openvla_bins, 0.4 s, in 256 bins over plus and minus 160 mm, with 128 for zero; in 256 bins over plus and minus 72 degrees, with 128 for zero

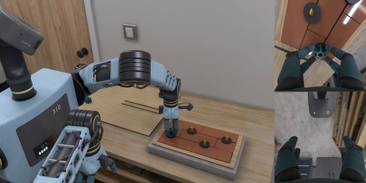R -117 267 776, 7 85 52, 47 -48 74, 112, tips 19 -66 131, 19 66 131, -19 66 131, -19 -66 131. L 145 163 1157, 7 85 53, -2 53 -85, 24, tips 19 20 131, 19 -20 131, -19 -20 131, -19 20 131. Base. Camera 832, -7 -85 -52

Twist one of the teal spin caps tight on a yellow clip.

128 128 128 128 128 128 255 128 128 128 128 128 128 128 128 128 128 128 128 128 128 128 122 51 80 54 128 128 128 128 128 128 128 128 128 128 128 128 128 128 128
